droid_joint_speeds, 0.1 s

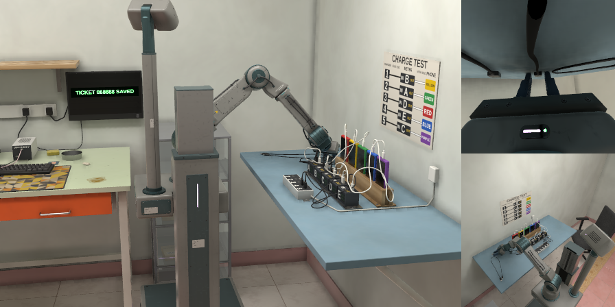R joints 77 46 -21 97 100 52 53, 183 -657 15, 64 -52 -57, 63 77 0, 27. Torso joints 410. Base. Camera -2159 248 670, 95 -18 -25, -19 -98 0

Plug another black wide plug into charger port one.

[0.00, 0.00, 0.00, 0.00, 0.00, 0.00, 0.00, 0.76, 0.000, 0.000, 0.000, 0.00]
